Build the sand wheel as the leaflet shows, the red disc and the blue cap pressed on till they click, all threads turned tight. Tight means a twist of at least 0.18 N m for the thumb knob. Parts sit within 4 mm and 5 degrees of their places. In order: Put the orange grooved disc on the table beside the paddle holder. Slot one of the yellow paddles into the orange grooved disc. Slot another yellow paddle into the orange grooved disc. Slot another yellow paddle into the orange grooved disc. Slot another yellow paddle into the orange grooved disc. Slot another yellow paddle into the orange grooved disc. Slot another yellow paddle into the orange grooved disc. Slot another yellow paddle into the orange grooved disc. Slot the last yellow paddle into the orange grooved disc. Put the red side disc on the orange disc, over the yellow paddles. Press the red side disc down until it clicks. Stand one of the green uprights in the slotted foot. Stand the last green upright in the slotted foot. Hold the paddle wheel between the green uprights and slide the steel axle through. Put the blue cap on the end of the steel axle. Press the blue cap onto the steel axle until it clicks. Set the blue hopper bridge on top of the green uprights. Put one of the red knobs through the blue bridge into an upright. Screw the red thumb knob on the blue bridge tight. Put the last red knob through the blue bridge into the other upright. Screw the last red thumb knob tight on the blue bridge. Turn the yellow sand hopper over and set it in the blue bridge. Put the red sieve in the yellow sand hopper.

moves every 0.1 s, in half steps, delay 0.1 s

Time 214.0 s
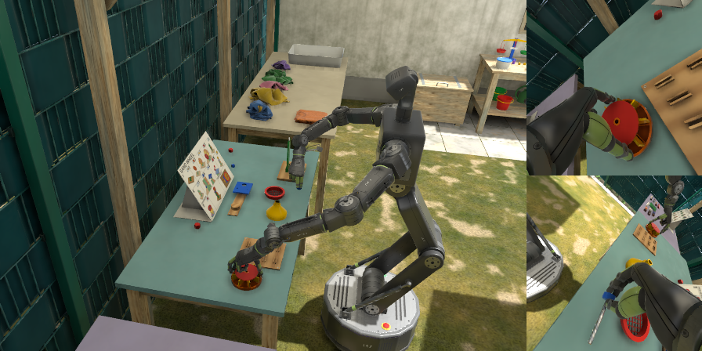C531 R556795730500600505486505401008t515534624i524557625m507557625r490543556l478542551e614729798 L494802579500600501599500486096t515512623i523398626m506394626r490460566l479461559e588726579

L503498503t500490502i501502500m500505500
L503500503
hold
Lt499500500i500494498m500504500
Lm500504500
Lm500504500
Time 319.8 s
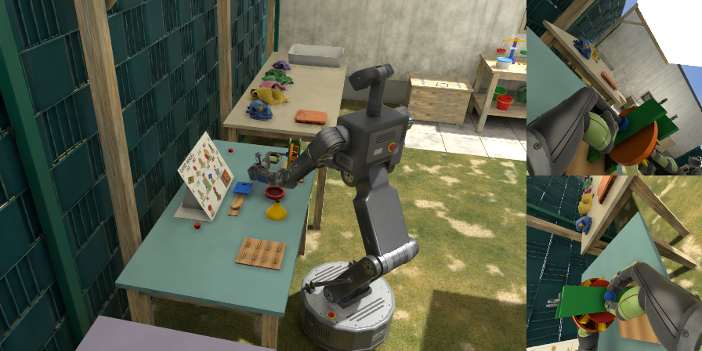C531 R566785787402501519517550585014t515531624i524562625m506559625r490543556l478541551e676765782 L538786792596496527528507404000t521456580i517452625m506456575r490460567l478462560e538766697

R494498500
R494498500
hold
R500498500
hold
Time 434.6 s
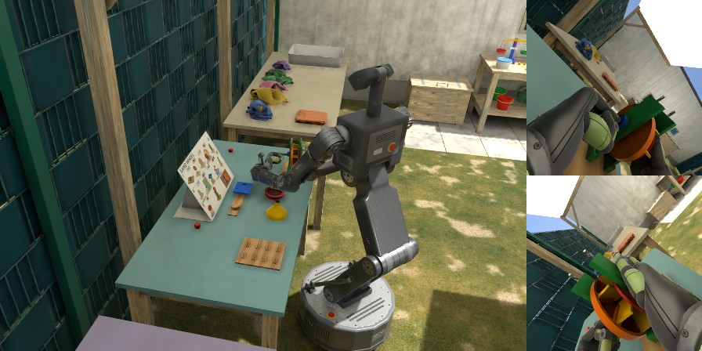C531 R548782795421496561561503579030t556604575i527644596m504654602r482645597l460622586e640769764 L541786792595496531531506405000t521456580i517451625m506456575r490460567l478462560e540769693

hold
Rm500499500
Li499499499
Rm500498502
Rm500498502
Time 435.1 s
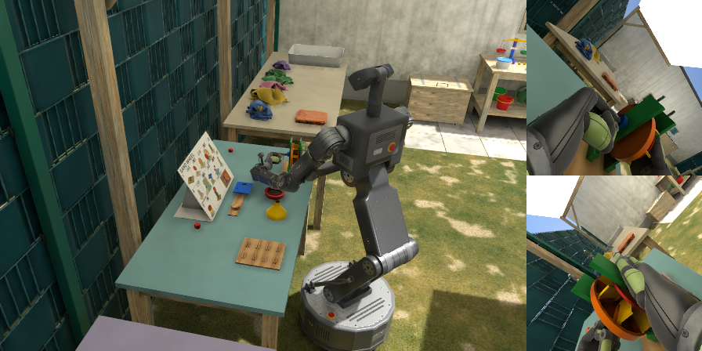C531 R548782795421496561561503579029t556604575i527644596m504653602r482645597l460622586e639769764 L540786791595497530531506405000t521456580i517451625m506456575r490460567l478462560e540769693

Li499499500
hold
Rm500499501 Li499499500
Li499499500
Li499498500
Rm500501500 Li499498500
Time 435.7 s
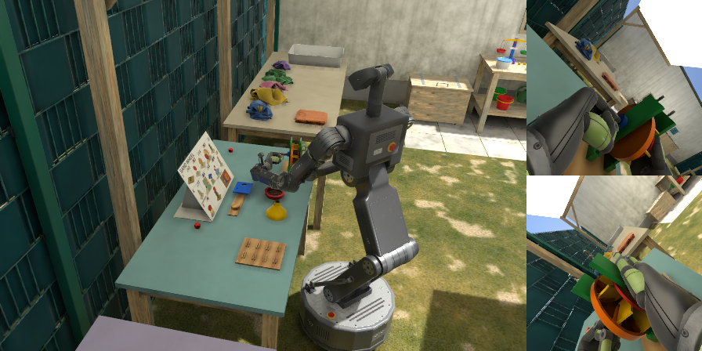C531 R548782795421496561561503579028t556604575i527644596m504650604r482645597l460622586e639769764 L541786791595497530530506405000t521456580i517450625m506456575r490460567l478462560e540769693

hold
hold
Rm500502498
Rm500503497
hold
hold
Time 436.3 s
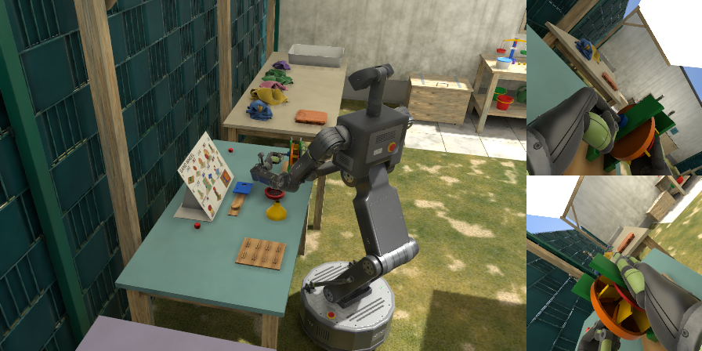C531 R548782795421496561561503579030t556604575i527644596m504653602r482645597l460622586e639769764 L541786791595497530530506405000t521456580i517449625m506456575r490460567l478462560e540769693

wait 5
Rm500499500
Li499498500
Rm500500499 Li499498500
Rm500499500 Li499498500
hold
hold
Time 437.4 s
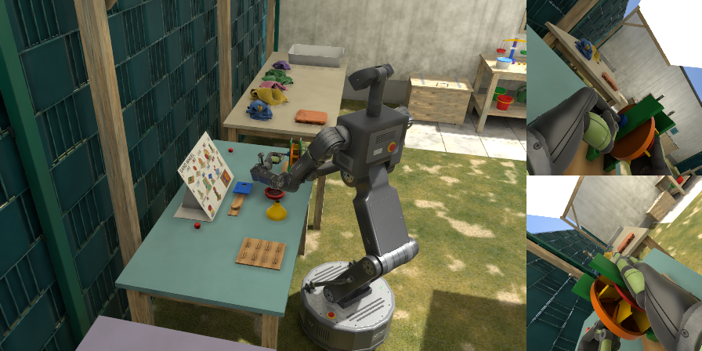C531 R548782795421496561561503579030t556604575i527644596m504653601r482645597l460622586e639769764 L541786791595497530530506405000t521456580i517449625m506456575r490460567l478462560e540769693

Rm500500501
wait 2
Rm500499501
Rm500500501
hold
Rm500501500
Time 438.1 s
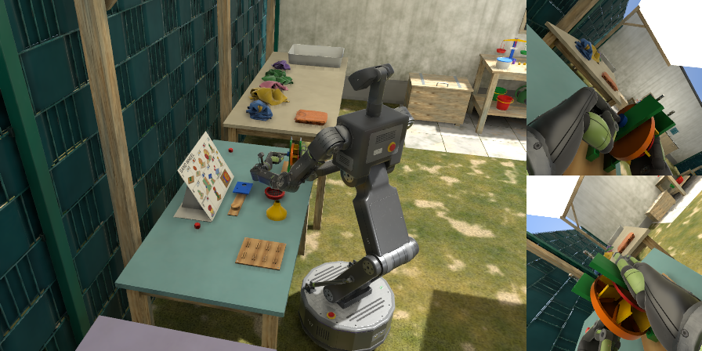C531 R548782795421496561561503579030t556604575i527644596m504653602r482645597l460622586e639769764 L541786791595497530530506405000t521456580i517449625m506456575r490460567l478462560e540769693

Rm500501498 Li499499500
Rm500501499
hold
Rm500500499
Rm500501499
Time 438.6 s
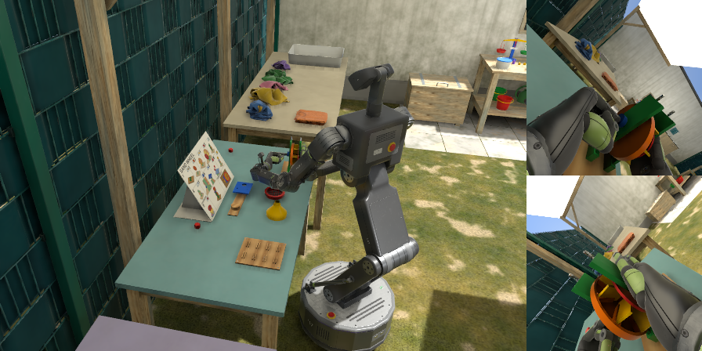C531 R548782795421496561561503579030t556604575i527644596m504654602r482645597l460622586e639769764 L541786791595497530530506405000t521456580i517449625m506456575r490460567l478462560e540769693

hold
Rm500501498
hold
hold
Rm500501498
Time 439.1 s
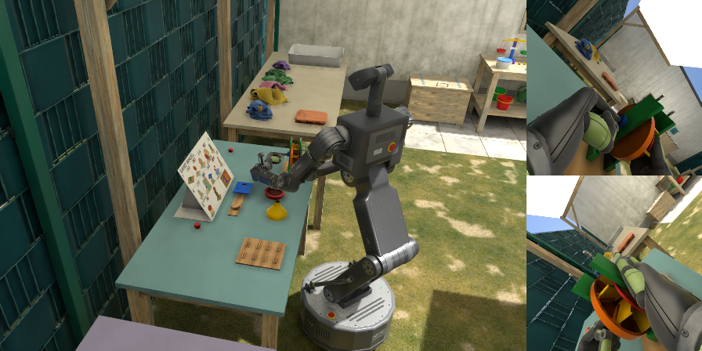C531 R548782795421496561561503579029t556604575i527644596m504653603r482645597l460622586e639769764 L541786791595497530530506405000t521456580i517449625m506456575r490460567l478462560e540769693

hold
Rm500502496
Rm500502495
hold
Rm500502494
hold
Rm500505492
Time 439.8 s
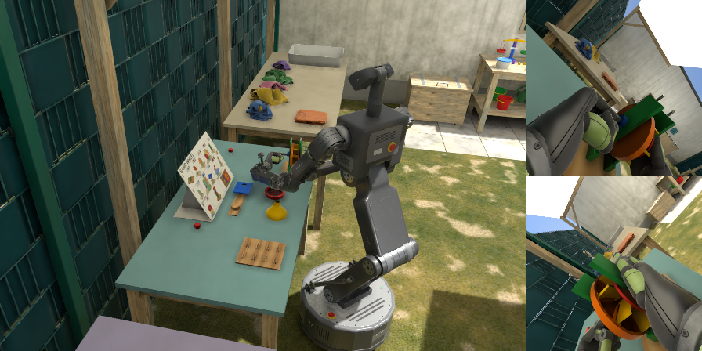C531 R548782795421496561561503579030t556604575i527644596m504653600r482645597l460622586e639769764 L541786791595497530530506405000t521456580i517449625m506456575r490460567l478462560e540769693

Rm500501500
hold
Rm500498505
Rm500498503
Rm500498503
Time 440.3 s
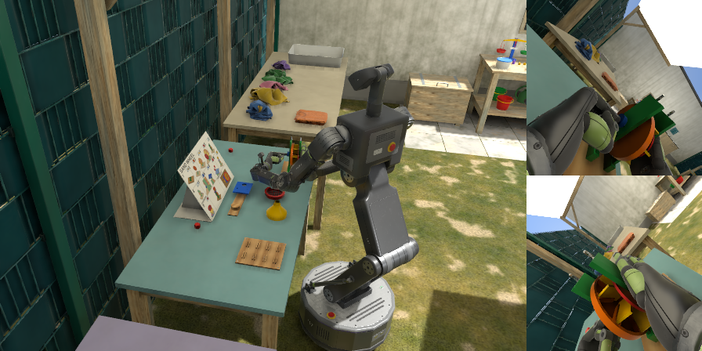C531 R548782795421496561561503579031t556604575i527644596m504655598r482645597l460622586e639769764 L541786791595497530530506405000t521456580i517449625m506456575r490460567l478462560e540769693

hold
hold
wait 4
Rm500500501
hold
Rm500499502
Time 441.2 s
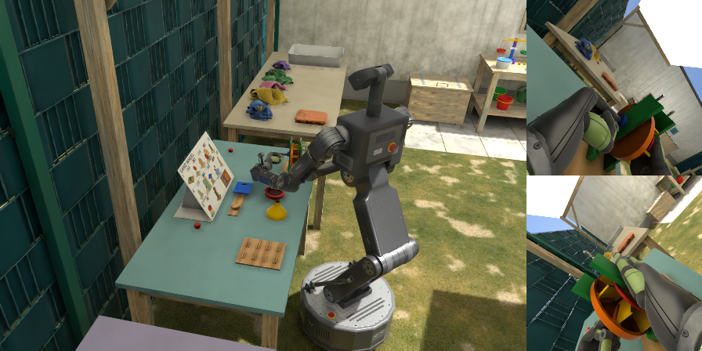C531 R548782795421496561561503579030t556604575i527644596m504654601r482645597l460622586e639769764 L541786791595497530530506405000t521456580i517449625m506456575r490460567l478462560e540769693

hold
Rm500499501
Rm500500499
hold
Rm500500499
Rm500500501
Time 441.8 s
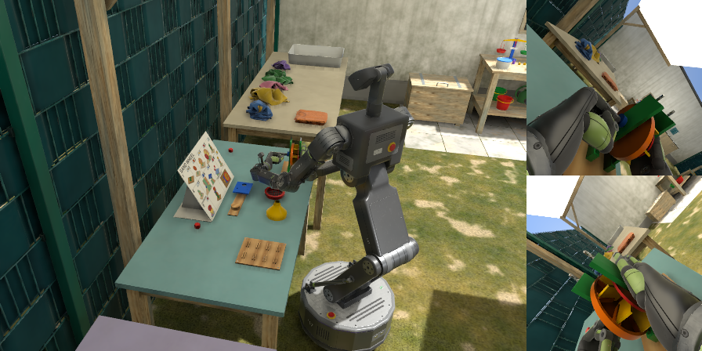C531 R548782795421496561561503579030t556604575i527644596m504653602r482645597l460622586e639769764 L541786791595497530530506405000t521456580i517449625m506456575r490460567l478462560e540769693

Rm500500501
hold
Rm500500499
hold
Rm500500499
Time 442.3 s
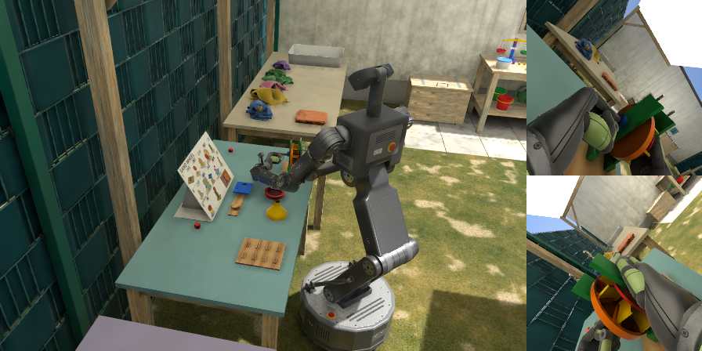C531 R548782795421496561561503579030t556604575i527644596m504653602r482645597l460622586e639769764 L541786791595497530530506405000t521456580i517449625m506456575r490460567l478462560e540769693

Rm500500501
Rm500500501
hold
Rm500500499
hold
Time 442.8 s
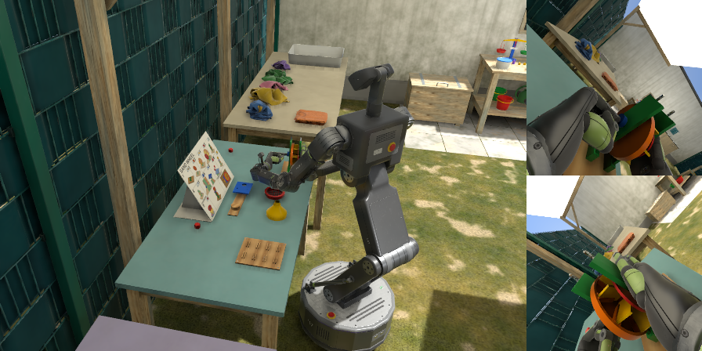C531 R548782795421496561561503579030t556604575i527644596m504653602r482645597l460622586e639769764 L541786791595497530530506405000t521456580i517449625m506456575r490460567l478462560e540769693

Rm500500499
Rm500500501
Rm500499502
Rm500499501
hold
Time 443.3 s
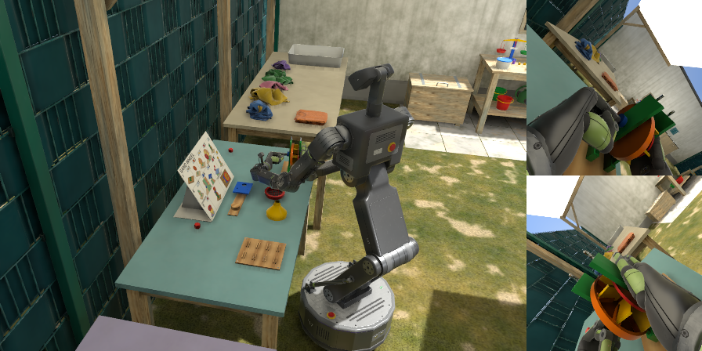C531 R548782795421496561561503579030t556604575i527644596m504653602r482645597l460622586e639769764 L541786791595497530530506405000t521456580i517449625m506456575r490460567l478462560e540769693

hold
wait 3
Rm500500501
hold
Rm500501500
hold
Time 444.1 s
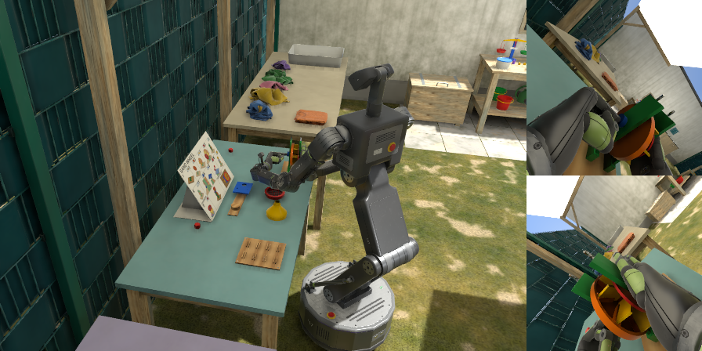C531 R548782795421496561561503579030t556604575i527644596m504653602r482645597l460622586e639769764 L541786791595497530530506405000t521456580i517449625m506456575r490460567l478462560e540769693

Rm500498502
Rm500496504
Rm500501498
hold
Rm500506492
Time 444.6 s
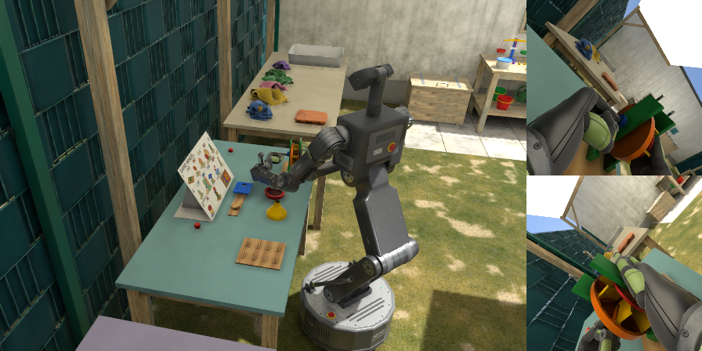C531 R548782795421496561561503579027t556604575i527644596m504648608r482645597l460622586e639769764 L541786791595497530530506405000t521456580i517449625m506456575r490460567l478462560e540769693

Rm500505493
Rm500504493
Rm500503494
Rm500503494
Rm500503494
Rm500503493
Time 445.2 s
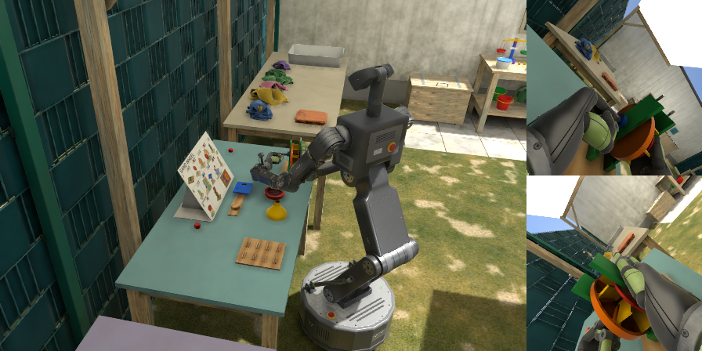C531 R548782795421496561561503579029t556604575i527644596m504653603r482645597l460622586e639769764 L541786791595497530530506405000t521456580i517449625m506456575r490460567l478462560e540769693

Rm500503493
hold
Rm500502494
Rm500501497
hold
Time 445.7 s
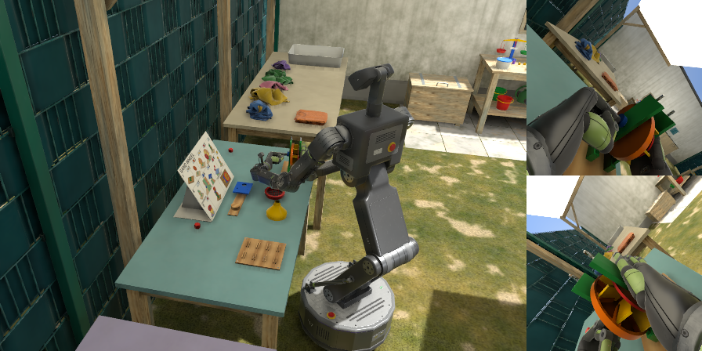C531 R548782795421496561561503579031t556604575i527644596m504656595r482645597l460622586e639769764 L541786791595497530530506405000t521456580i517449625m506456575r490460567l478462560e540769693

Rm500500501
Rm500500502
Rm500499503
Rm500499503 Li500500499
Rm500499503
hold
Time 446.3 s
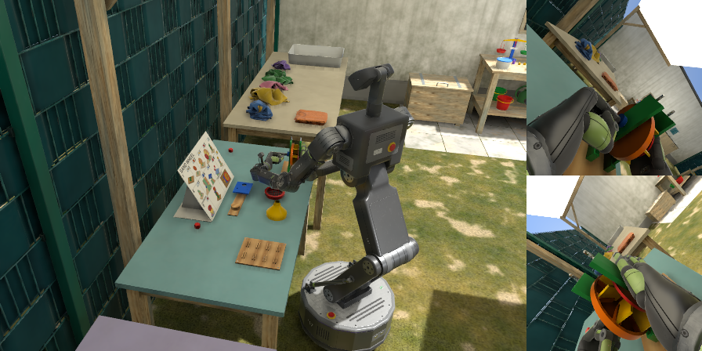C531 R548782795421496561561503579031t556604575i527644596m504656597r482645597l460622586e639769764 L541786791595497530530506405000t521456580i517449625m506456575r490460567l478462560e540769693

Rm500499502
Li500499500
Rm500499502
Rm500499502
Rm500498503
Rm500498503
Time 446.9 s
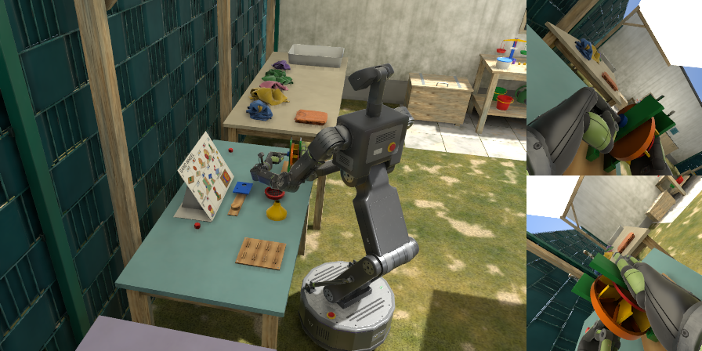C531 R548782795421496561561503579030t556604575i527644596m504655600r482645597l460622586e639769764 L541786791595497530530506405000t521456580i517450625m506456575r490460567l478462560e540769693

Li499499500
hold
Rm500499501
Rm500498502
hold
Rm500500499
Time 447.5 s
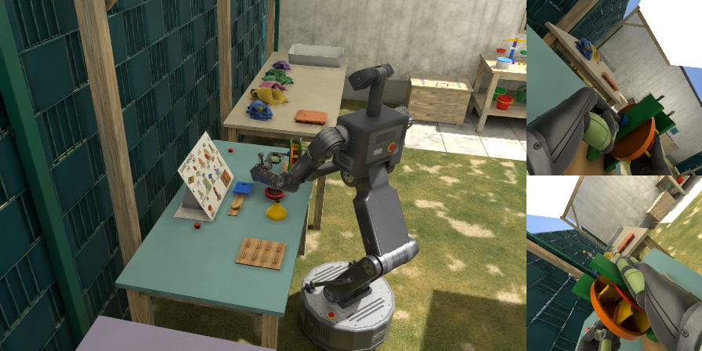C531 R548782795421496561561503579029t556604575i527644596m504652604r482645597l460622586e639769764 L541786791595497530530506405000t521456580i517450625m506456575r490460567l478462560e540769693

Rm500501499
Rm500502498
Rm500502498
Li499498500
hold
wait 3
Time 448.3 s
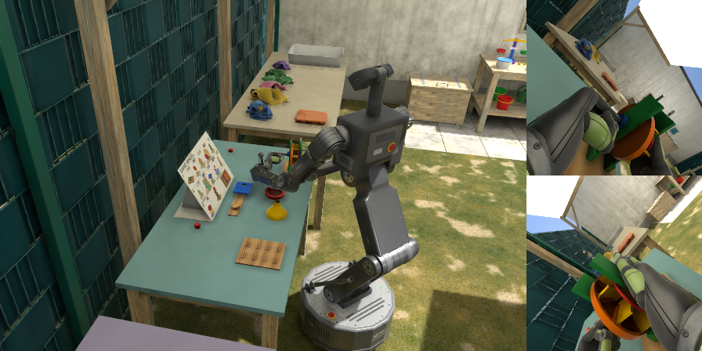C531 R548782795421496561561503579030t556604575i527644596m504654601r482645597l460622586e639769764 L541786791595497530530506405000t521456580i517449625m506456575r490460567l478462560e540769693

hold
Rm500499500
hold
hold
hold
Rm500501499
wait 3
Rm500500501
hold
Rm500499502
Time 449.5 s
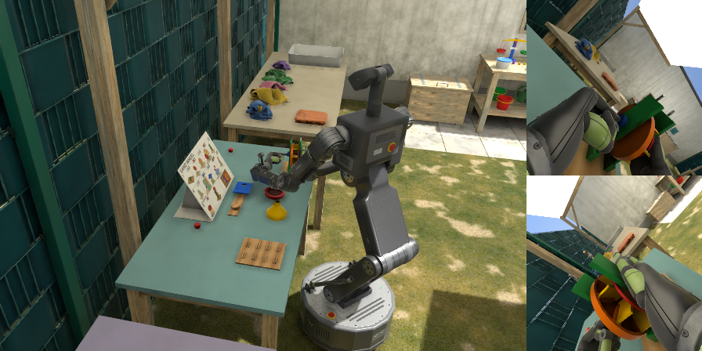C531 R548782795421496561561503579030t556604575i527644596m504654601r482645597l460622586e639769764 L541786791595497530530506405000t521456580i517449625m506456575r490460567l478462560e540769693

Li500499500
hold
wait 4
Rm500500499
hold
hold
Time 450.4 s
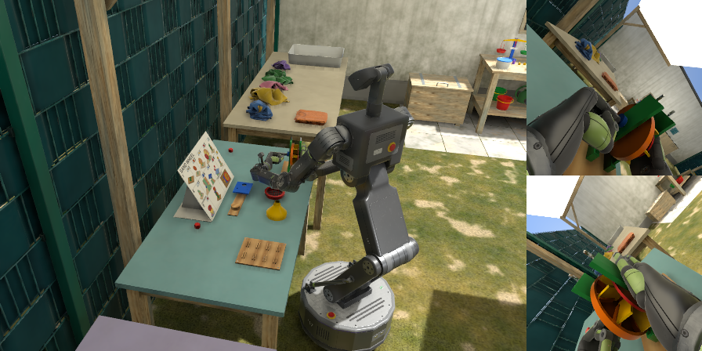C531 R548782795421496561561503579029t556604575i527644596m504653602r482645597l460622586e639769764 L541786791595497530530506405000t521456580i517449625m506456575r490460567l478462560e540769693

Rm499500500
Rm500499501
Rm500499502
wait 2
Rm500501499
hold
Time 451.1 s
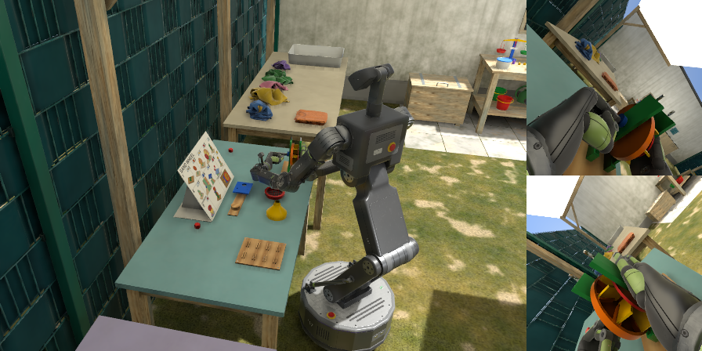C531 R548782795421496561561503579030t556604575i527644596m504653602r482645597l460622586e639769764 L541786791595497530530506405000t521456580i517449625m506456575r490460567l478462560e540769693

hold
R494496502
L516500500
R496496501 L515500500
R499496502 L513500501
L510498499i499499500
R501498502 L506498500
R502498501e496496507 L504498501i499498500
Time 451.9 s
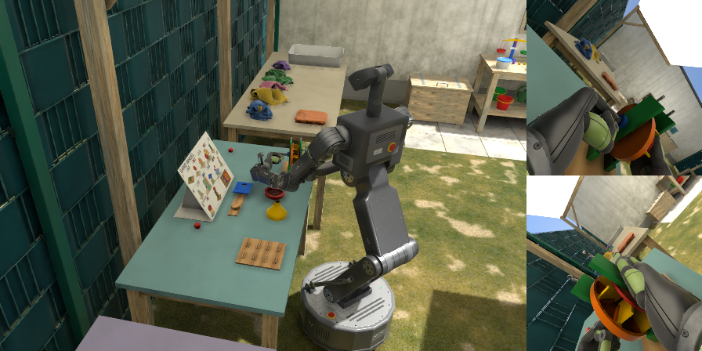C531 R548782795421496561561503579030t556604575i527644596m504654602r482645597l460622586e640769764 L540786791595497530530506405000t521456580i517451625m506456575r490460567l478462560e540769694

R504500501m501500499 L502496501i499497500
R505498503m501500500 L501496502i499496501
R506498500 L500496500i499495501
R506498500 L500498500
Rm499500500 L500498500
